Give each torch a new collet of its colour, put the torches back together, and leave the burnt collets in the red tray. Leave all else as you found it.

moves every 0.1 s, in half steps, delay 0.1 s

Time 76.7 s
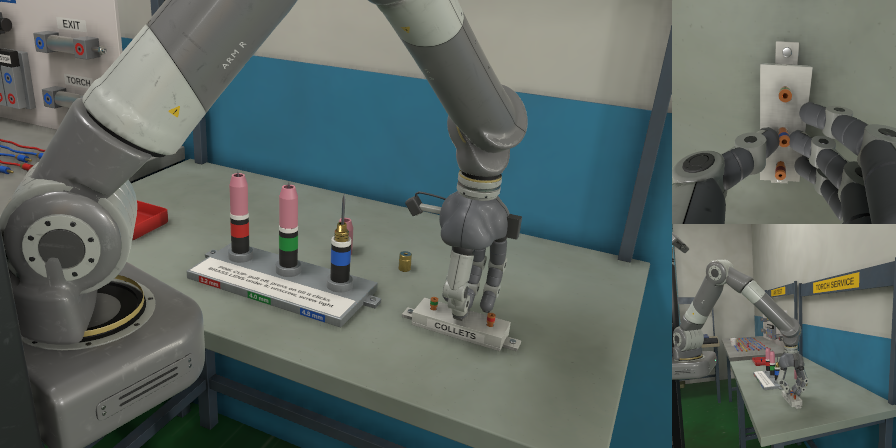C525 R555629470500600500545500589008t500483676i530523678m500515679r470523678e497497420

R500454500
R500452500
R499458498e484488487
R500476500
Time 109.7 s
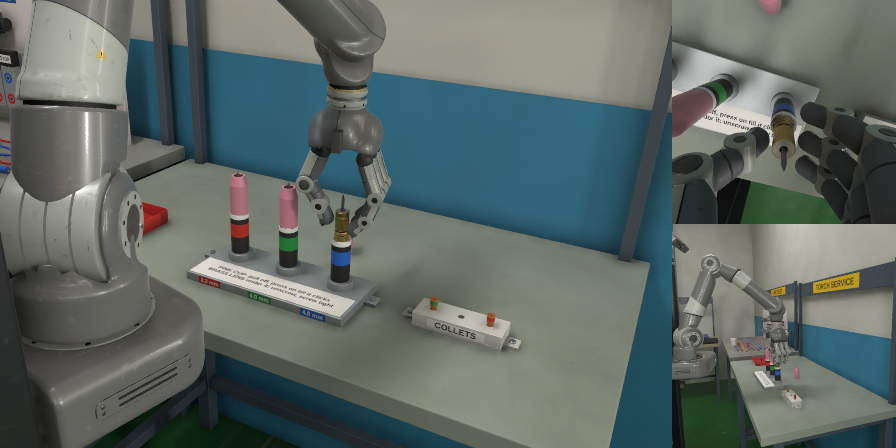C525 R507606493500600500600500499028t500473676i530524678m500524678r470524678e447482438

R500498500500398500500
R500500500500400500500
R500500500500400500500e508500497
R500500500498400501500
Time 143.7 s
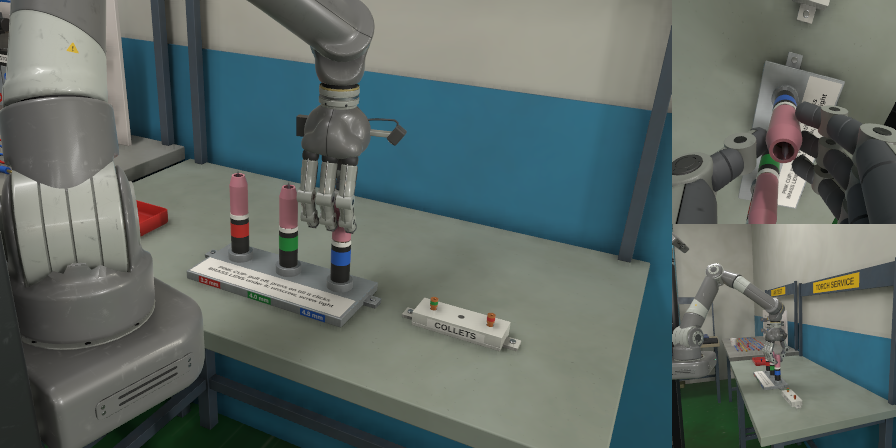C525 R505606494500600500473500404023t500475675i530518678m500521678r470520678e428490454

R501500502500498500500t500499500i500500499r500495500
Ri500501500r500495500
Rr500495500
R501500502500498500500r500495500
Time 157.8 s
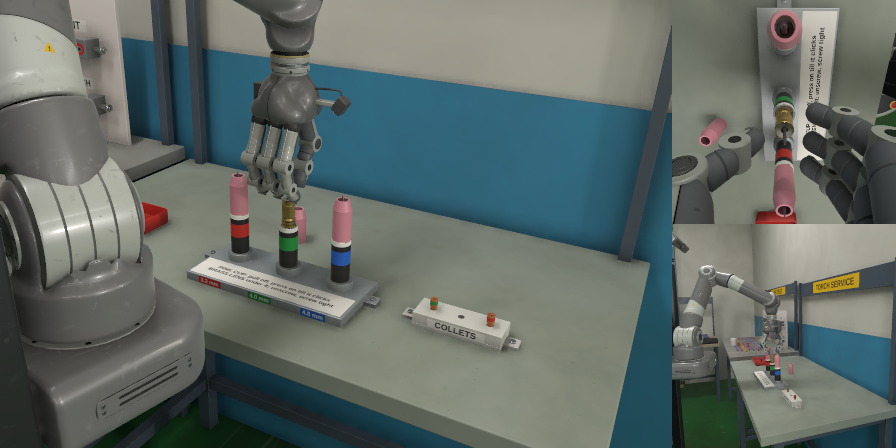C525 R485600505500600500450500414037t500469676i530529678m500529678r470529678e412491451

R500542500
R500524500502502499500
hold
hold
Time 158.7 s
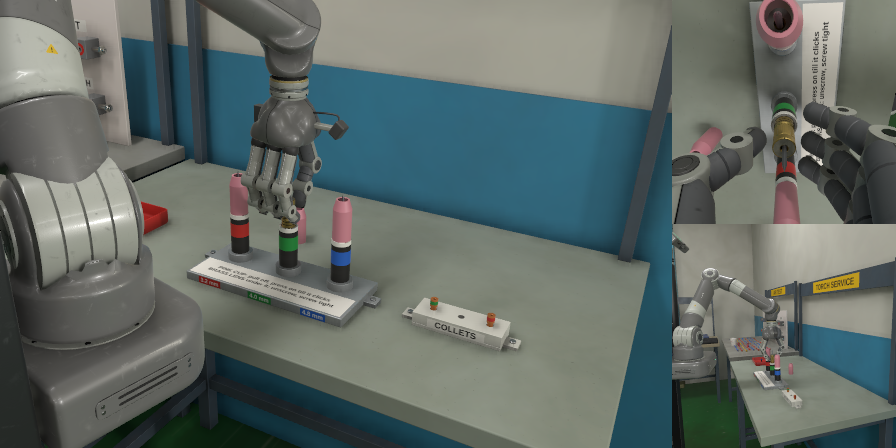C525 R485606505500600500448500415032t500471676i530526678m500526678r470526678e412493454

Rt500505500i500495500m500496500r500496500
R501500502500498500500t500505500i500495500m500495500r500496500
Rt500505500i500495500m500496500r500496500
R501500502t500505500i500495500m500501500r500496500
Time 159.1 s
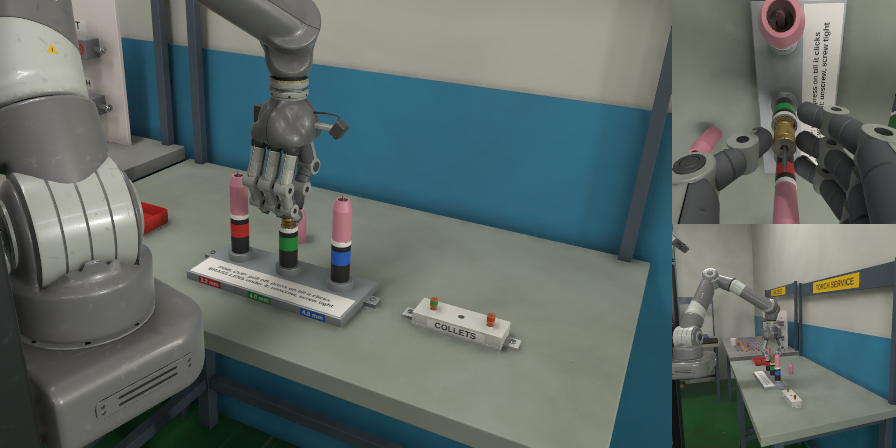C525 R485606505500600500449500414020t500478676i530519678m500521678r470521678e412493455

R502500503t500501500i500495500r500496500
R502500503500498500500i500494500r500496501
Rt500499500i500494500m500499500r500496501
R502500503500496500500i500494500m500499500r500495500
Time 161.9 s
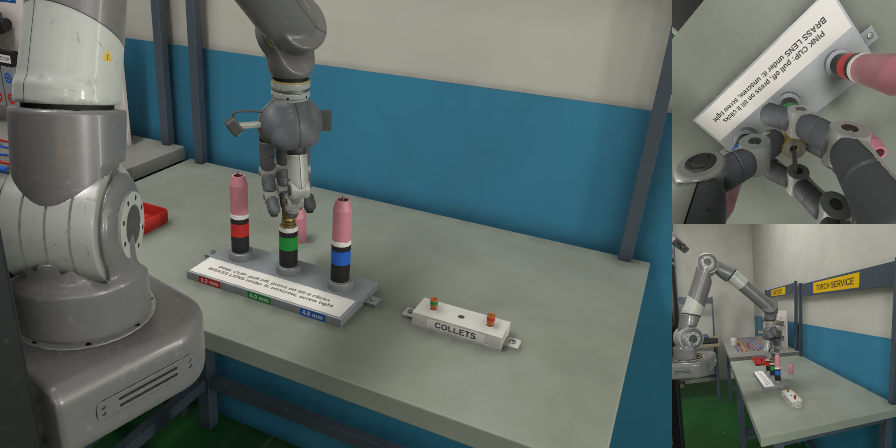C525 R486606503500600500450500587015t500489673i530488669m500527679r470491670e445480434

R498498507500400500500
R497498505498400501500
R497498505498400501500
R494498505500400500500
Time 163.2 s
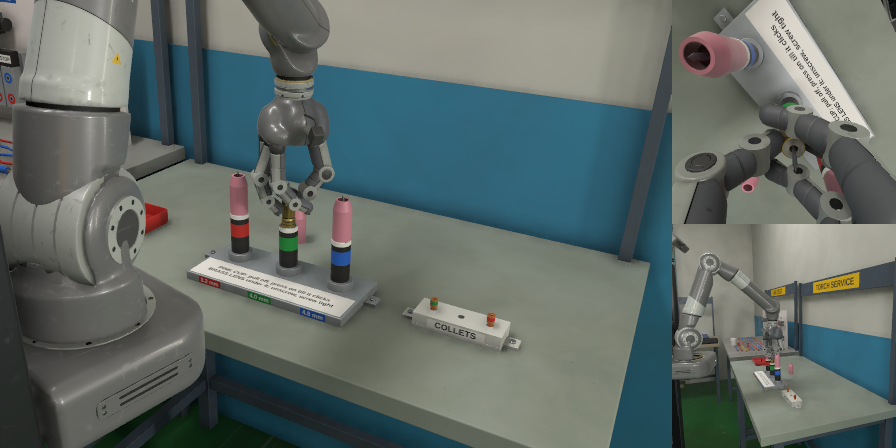C525 R487606506500600501408501462015t500488674i530487669m500527679r470491670e448480433

R487500493498506501500t500499499i500503500m500503500r500503500
R489502493498516501500t500499499i500505501m500505500r500505501
R493502495498532501500t500496499i500514503m500507500r500514503
R496502495498562501500t500491499i500526506m500506499r500523505
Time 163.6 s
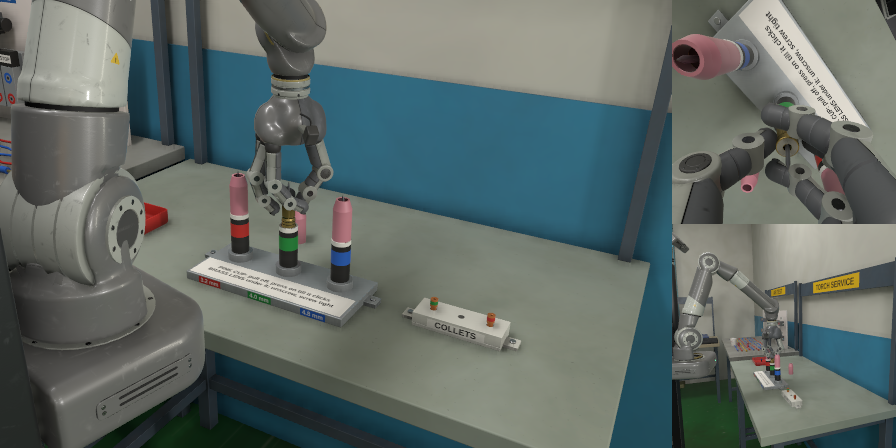C525 R486606505500600501405500469026t500481675i530491670m500530679r470495671e447480433

R496502495498590501500t500490500i500527507m500501499r500523506
R496502498500600500500t500491500i500521505m500497499r500517504
R500500500500602500500t500498501i500512503m500494500r500510503e485502507
R502500499500602500500t500502501m500493500r500506502
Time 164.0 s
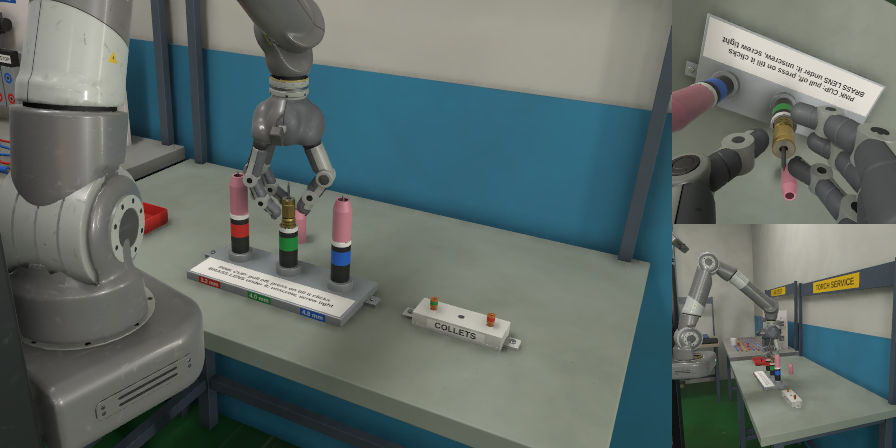C525 R485606505500600500406500534038t500471675i530519677m500532678r470519677e445480434

R500500500500600500500i500503501m500493500
R500500500498600501500
R500500500498600501500
R500500500500600500500i500501500
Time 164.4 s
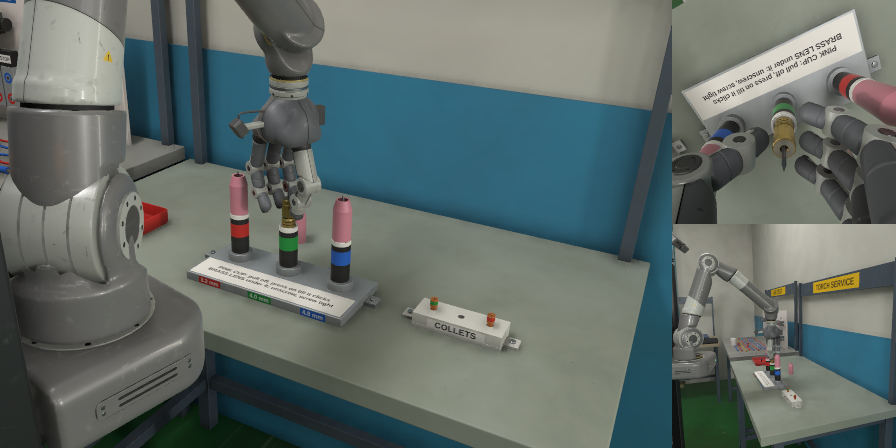C525 R485606505500600500457500590028t500473676i530523678m500524678r470523678e443480435

R499500498500600500500
R500500500500600500500
R500500500500600500500e482502509
R500500500500600500500
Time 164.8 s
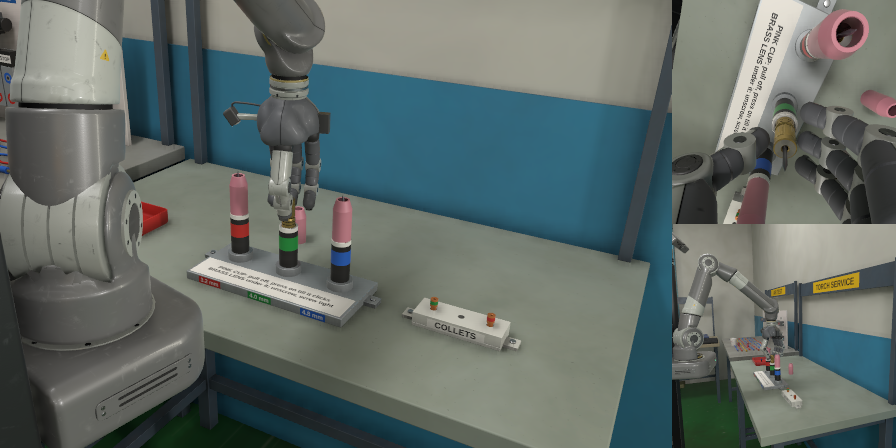C525 R485606505500600500532500595027t500474676i530524678m500524678r470523678e441481436

R500500500500600500500
R502500499500600500500
R500500500500600500500
R499500498500604500500
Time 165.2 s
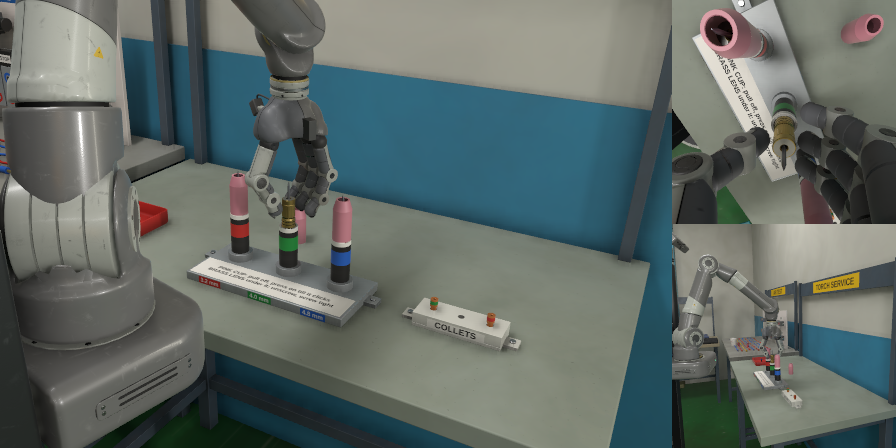C525 R485606505500600500589500545027t500474676i530524678m500524678r470523678e437481438

R500500500500604500500e477506513
R500500500500604500500
R498500501500606500500
R500500500498608501500
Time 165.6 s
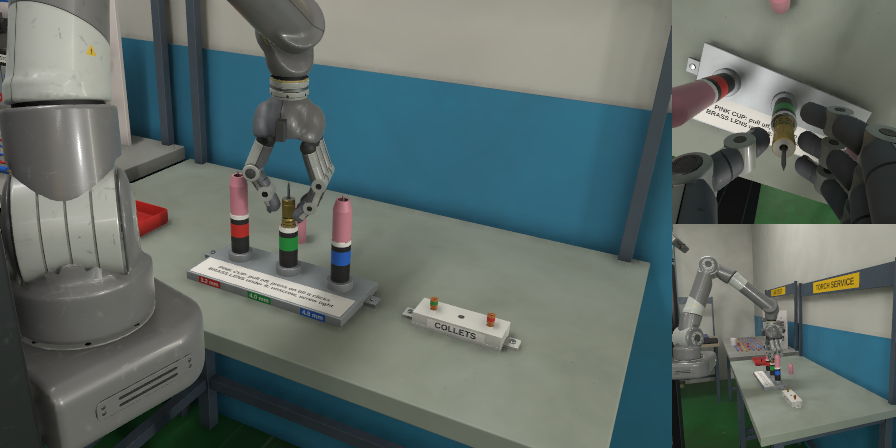C525 R485606505500600500594500467027t500474676i530524678m500524678r470523678e432483441

R502500499498608501500e465514523
R500500500499610498500
R500500500499610498500
R502500499500610500500
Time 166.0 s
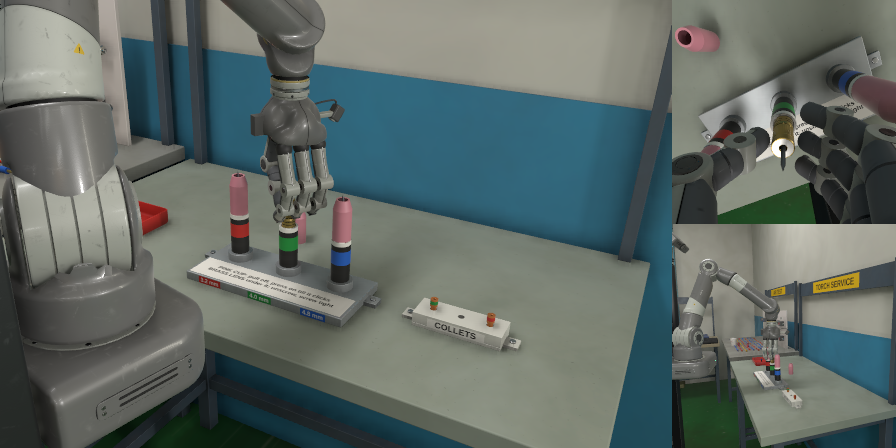C525 R485606505500600500538500408027t500474676i530524678m500524678r470524678e424486446

R502500499500610500500
R500500500500610500500
R498500501500588500500
R500500500500542500500
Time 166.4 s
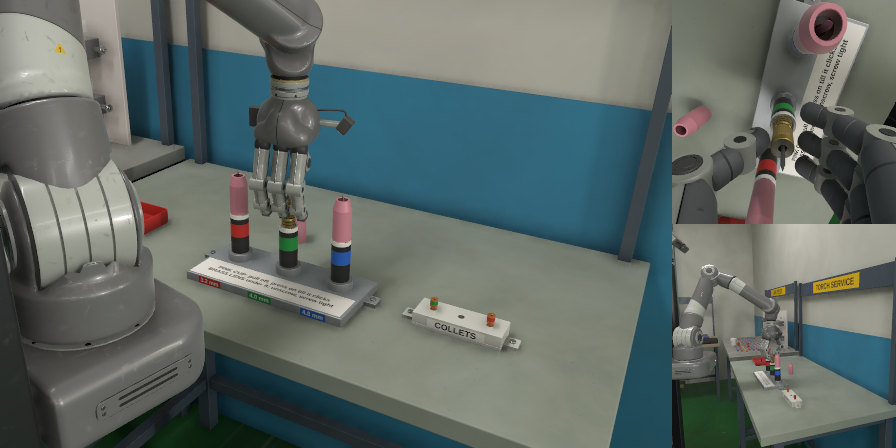C525 R485606504500600500465500406027t500474676i530524678m500524678r470524678e415491452

R502500499500510500500
hold
hold
Rt500508500i500493500m500493500r500495500
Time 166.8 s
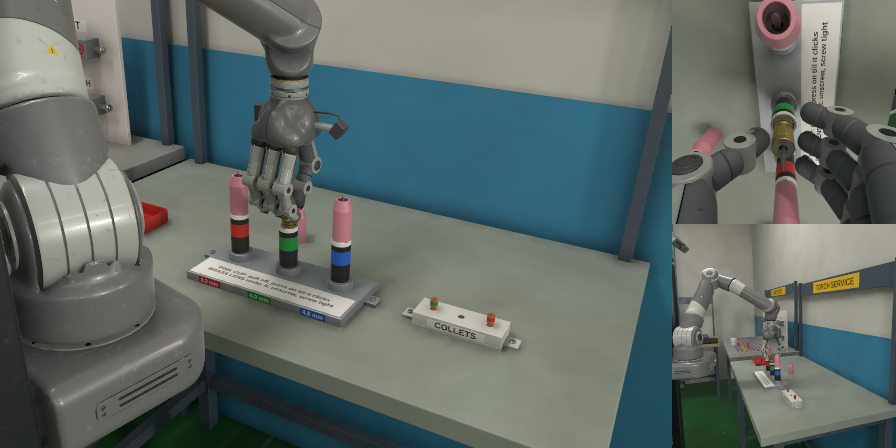C525 R485606505500600500448500415027t500474676i530524678m500524678r470524678e412493454

Rt500511500i500490500m500490500
R501500502500498500500t500505500i500495500m500495500r500495500
R502500503t500499500i500495500m500501500r500495500
R502502503500498500500m500500499r500495500
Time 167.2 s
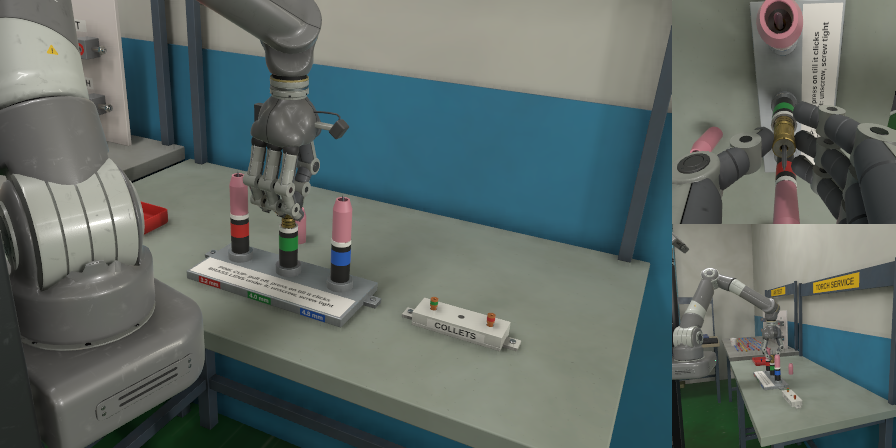C525 R485606505500600500448500414018t500479677i530517678m500520679r470519678e412493454

R502502506500496500500t500509497i500497499m500493498r500497499
R502500506500486500500t500524490i500491496m500485495r500491496
R502500503500468500500t500534482i500485493m500478492r500486493
R498500501500436500500t500531483i500486494m500475491r500487494
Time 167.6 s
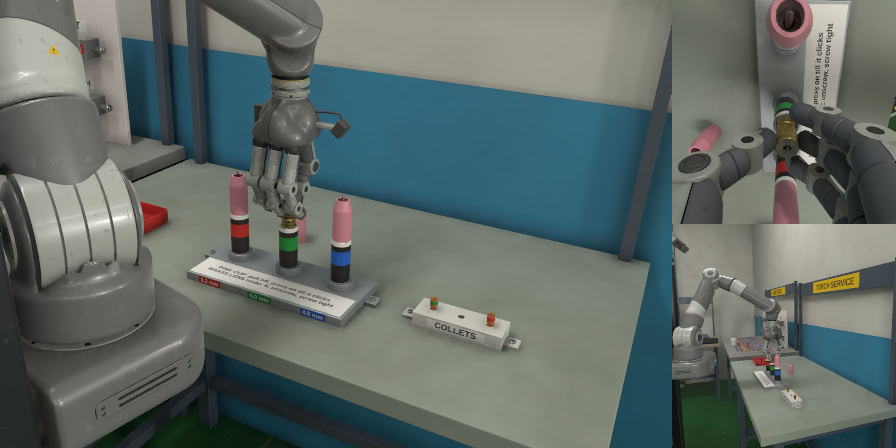C525 R486606506500600500456500410016t500484675i530510676m500523679r470511676e415492454

R496498498500406500500t500527485i500493497r500493497
R496498495502392499500t500527485i500497499m500471489r500497499
R496498495502388499500t500526486
R498498494500388500500t500525487
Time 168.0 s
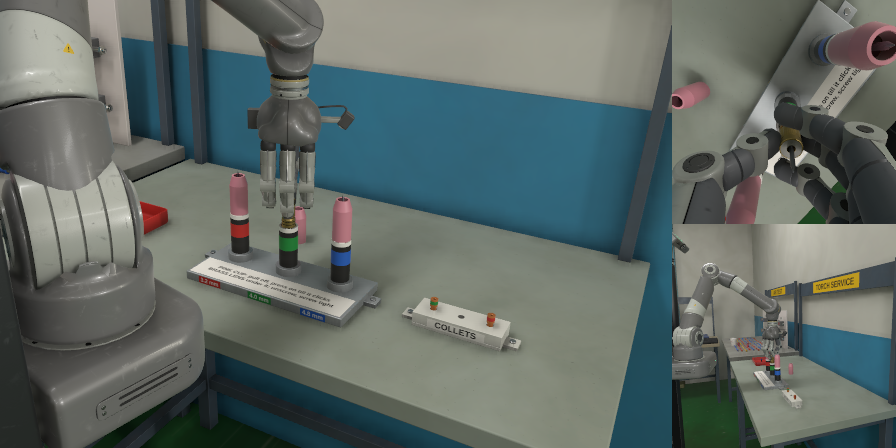C525 R485606506500600500525500403015t500486674i530499671m500524679r470501671e424486447

R499498493501388502500t500523489i500501501m500472490r500501501
R499498493501388502500t500521490i500502502m500473491r500502502
R501498494503390500500t500520490i500503502m500474491r500503502
R501498494501392502500t500518491i500503501m500476492r500503501
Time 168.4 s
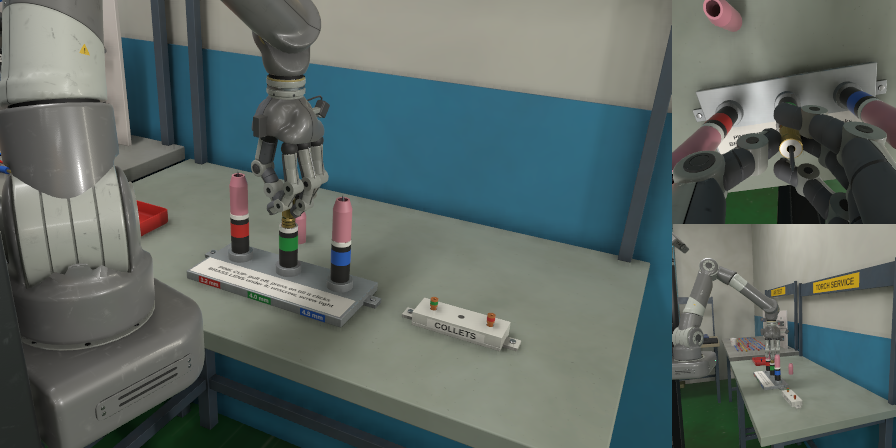C525 R484606505500600499589499455015t500486674i530500672m500524680r470502673e433482440

R502498493501392502500t500515493i500504501m500479493r500504501
R503498495501394502500t500513494i500504501r500504501e518494488
R505498496501394502500t500514494m500477492
R503500498500396500500t500516493i500500501r500500501
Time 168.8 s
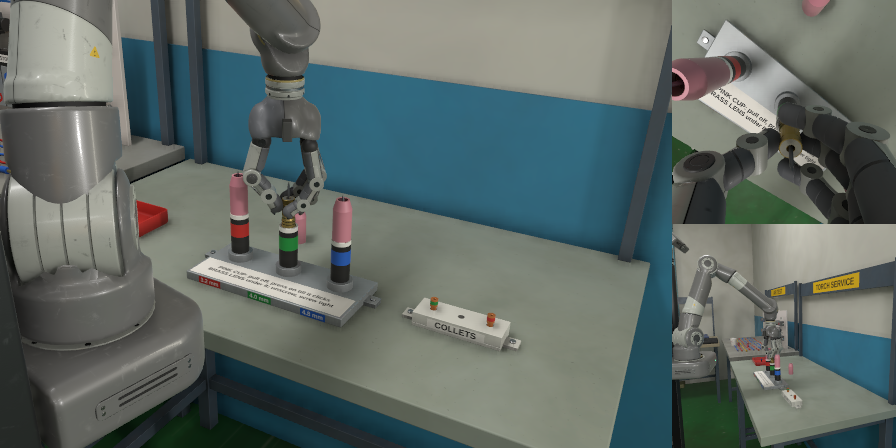C525 R484606504500600500594500534016t500485675i530505674m500524680r470506674e437481437

R503498498500398500500t500517492i500499500m500476492r500499500
R504498499500398500500
R504500499500398500500t500517493
R504498499498400501500t500515493m500477492
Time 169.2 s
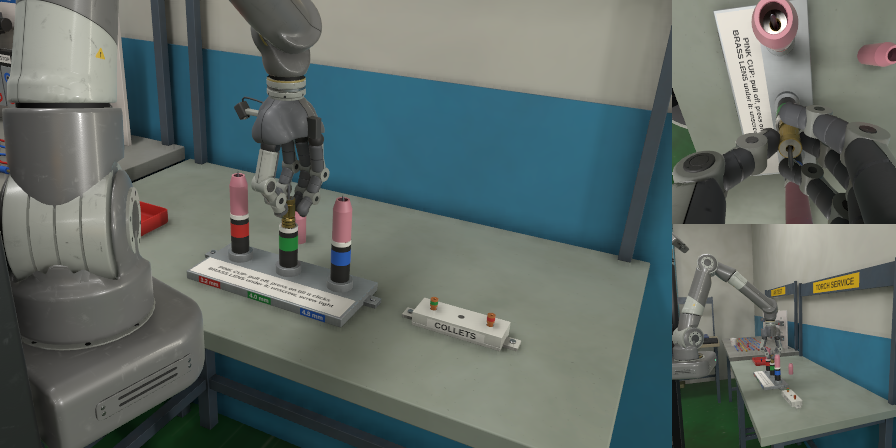C525 R485606503501600500542500591015t500485675i530504674m500524680r470506674e441480435

R503498500498400501500
R504500502500400500500t500513495i500501501m500478493r500501501
R503500500500400500500
R501500502498400501500
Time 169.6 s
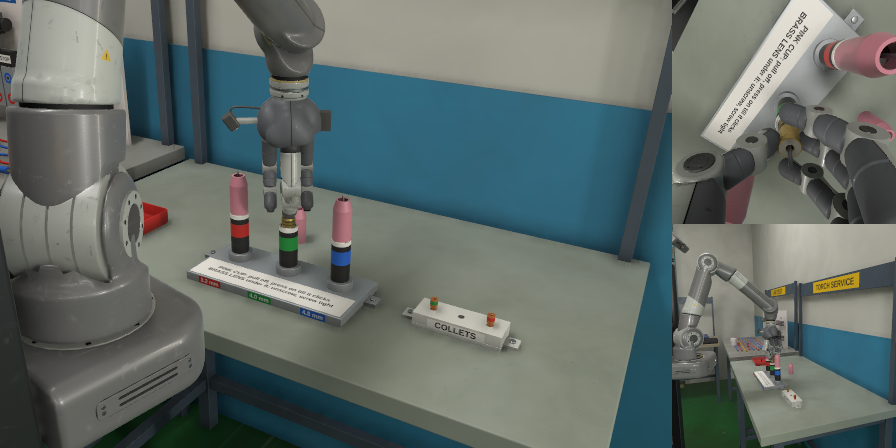C525 R486606503500600500477500597016t500485675i530504674m500524680r470506674e443480434

R501500502498400501500t500512495i500501500m500481494r500501500e504502502
R501500502500400500500t500510496i500502501m500483495r500502501
R500500503500400500500t500509497i500503501r500503501
R500500503500400500500t500508497
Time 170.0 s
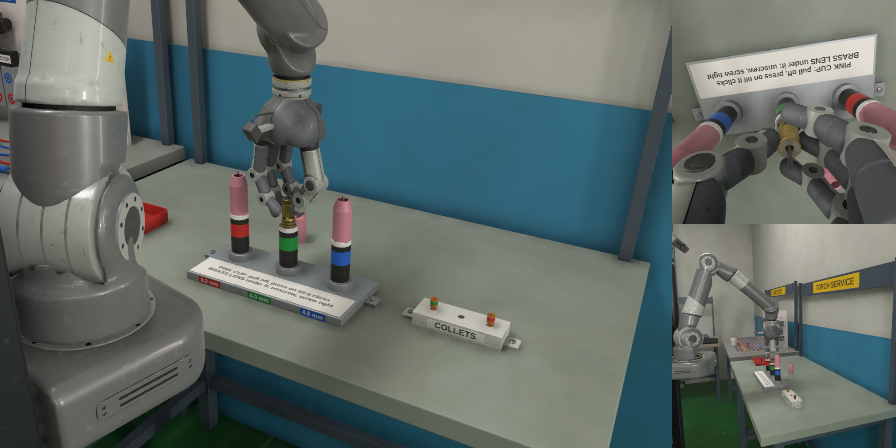C525 R486606504500600500411500545016t500484676i530506675m500523680r470508675e446480434

R500500503500398500500m500484495
R500500503500398500500t500508497i500501500r500501500
R498500501500420500500m500483494
R500500500500460500500
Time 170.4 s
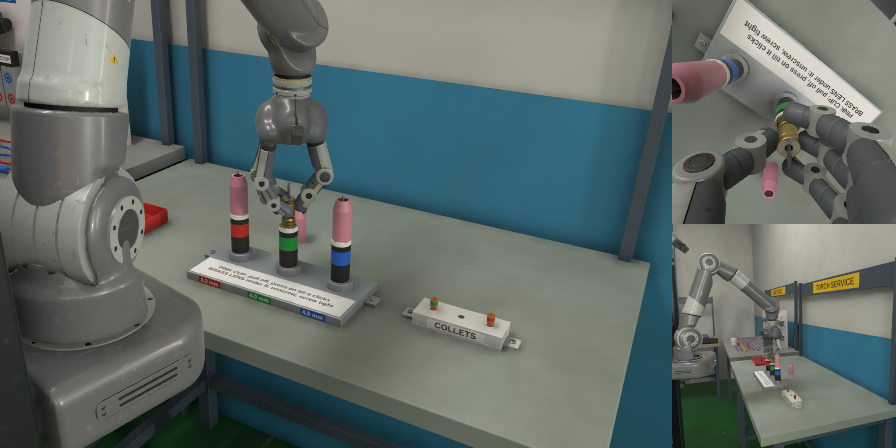C525 R486606505500600500404500472016t500483676i530508676m500523680r470510676e448480433

Rt500510496
Rt500511496i500499500m500482494r500499500
hold
Rt500506498m500490497
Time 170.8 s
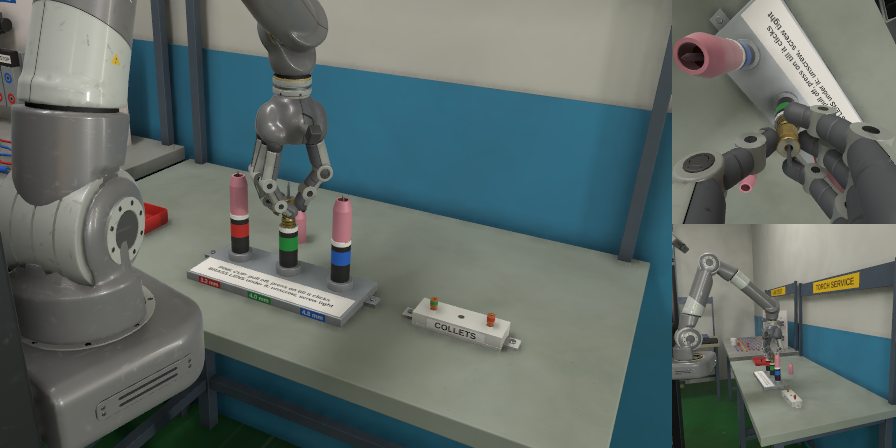C525 R486606505500600500407500462016t500483676i530508676m500523680r470509676e448480433

R499500498t500501500i500501500m500499500r500501500
R498500497t500498500i500502500m500501500r500502500
R495500497500502500500t500497500i500504500m500502500r500504500
R493500498500508500500t500497499i500505500m500504499r500505500
R496500498500520500500t500493499i500510501m500506499r500508501
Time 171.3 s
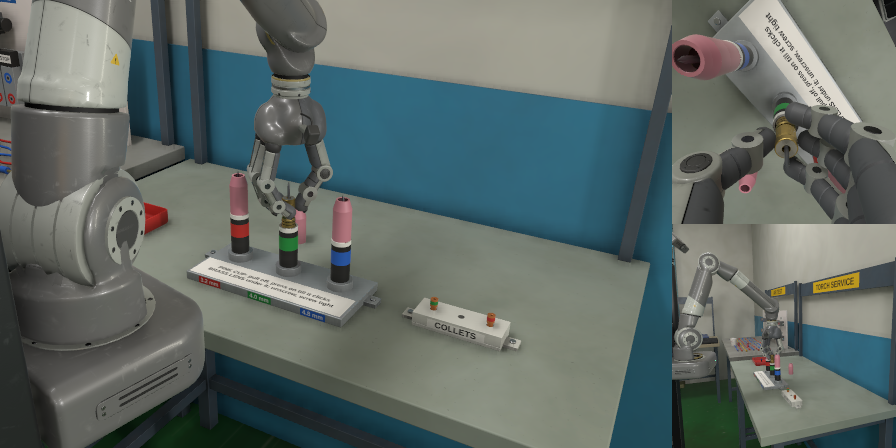C525 R485606505500600500406500465023t500479677i530511676m500525680r470513676e448480433

R499500498500542500500t500493499i500511502m500502499r500509502
R500500500500572500500t500494499i500509502m500498499r500508502
R500500500500592500500t500498500i500506501
R500500500500598500500m500497499r500503500e486500508
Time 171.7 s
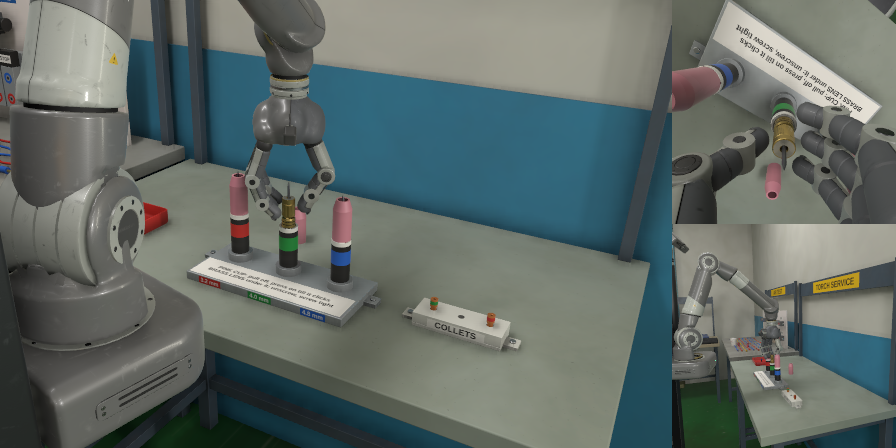C525 R485606505500600500401500514030t500472676i530522678m500526679r470522678e447480433

R500500500500600500500t500501500r500502500
R500500500500600500500
R500500500500602500500t500501500
R500500500500600500500
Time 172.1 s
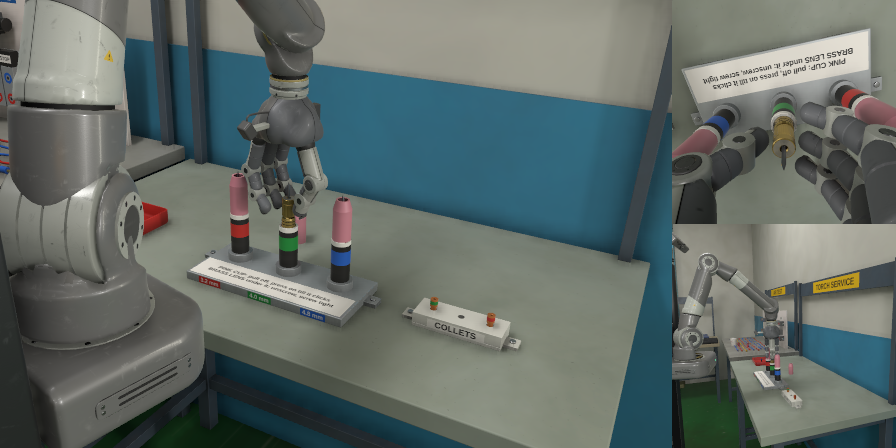C525 R485606505500600500439500579028t500473676i530524678m500525678r470524678e444480434

R500500500498600501500
R500500500498600501500
R500500500500600500500
R500500500500600500500e482502506
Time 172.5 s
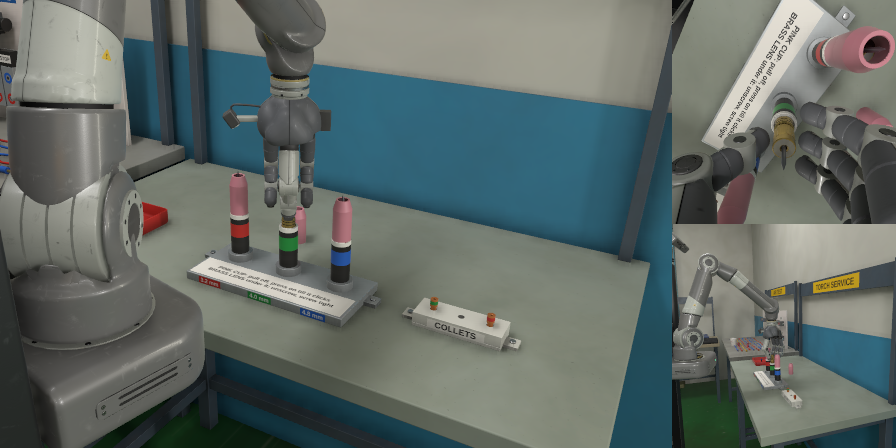C525 R485606505500600500511500599028t500474676i530524678m500525678r470524678e442480436

R500500500500600500500
R498500501500600500500
R502498499499600498500
R500498497500600500500
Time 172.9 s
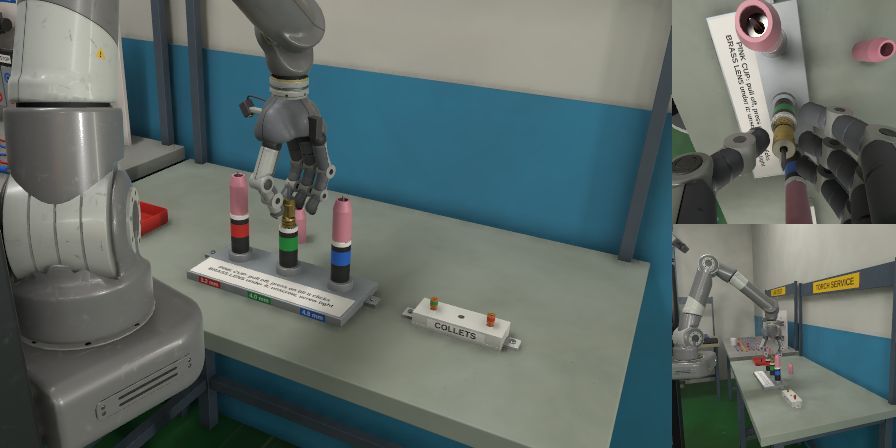C525 R485606505500600500577500563028t500474676i530524678m500525678r470524678e439481437

R500500500500602500500
R500502500500604500500e478506515
R500500500500606500500
R499500498500604500500
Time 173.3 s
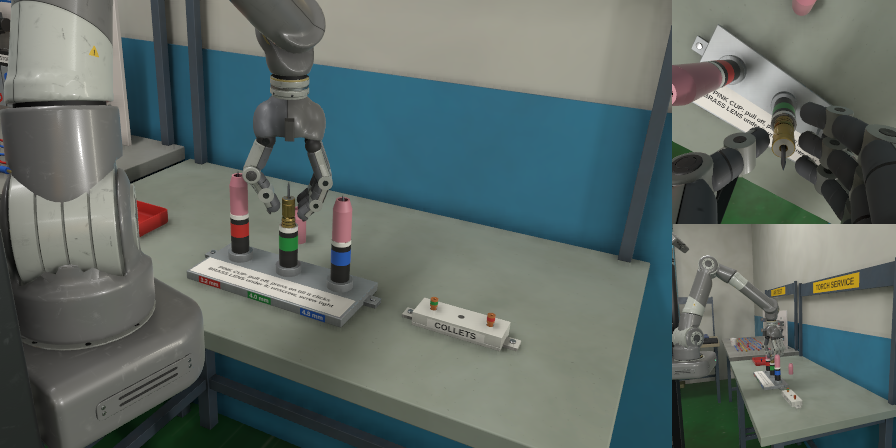C525 R485606505500600500599500489028t500474676i530524678m500525678r470524678e435482439

R500500500500606500500
R500500500500608500500e466512522
R500500500499610498500
R500500500500610500500
